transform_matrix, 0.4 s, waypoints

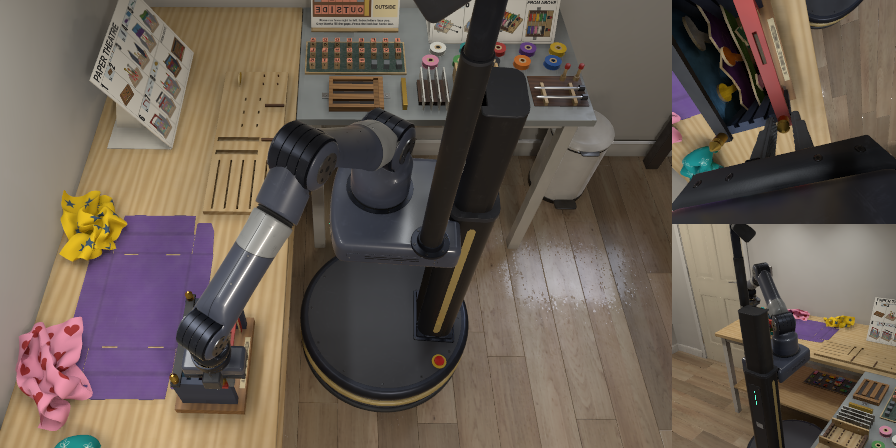R 354 509 171, 2 1 -100, -100 -5 -2, 23. Base. Camera 104 876 1293, 4 -56 -83, -100 -7 0
matrix: 0.054 -0.998 0.017 0.354 -0.999 -0.053 0.005 0.509 -0.004 -0.017 -1.000 0.171; gripper: 0.023
base: 0.000 0.000 0.000

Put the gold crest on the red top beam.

matrix: 0.054 -0.998 0.017 0.354 -0.999 -0.053 0.007 0.509 -0.006 -0.018 -1.000 0.187; gripper: 0.022
